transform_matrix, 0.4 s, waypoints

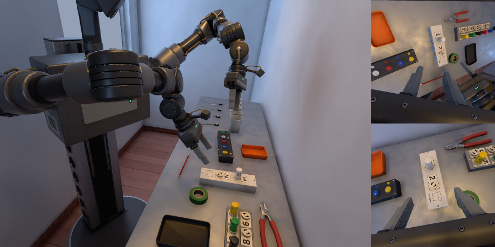R 460 162 925, 52 32 -79, 53 -85 0, 82. L 447 332 1051, 26 -38 -89, 7 -91 41, 40. Base. Camera 797 -347 1340, -59 67 -45, 74 67 5
right matrix: 0.672 0.529 0.519 0.460 0.420 -0.849 0.322 0.162 0.611 0.002 -0.792 0.925; gripper: 0.082
left matrix: 0.963 0.065 0.263 0.447 0.165 -0.912 -0.377 0.332 0.215 0.406 -0.888 1.051; gripper: 0.040
base: 0.000 0.000 0.000

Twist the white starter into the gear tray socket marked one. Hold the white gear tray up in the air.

done
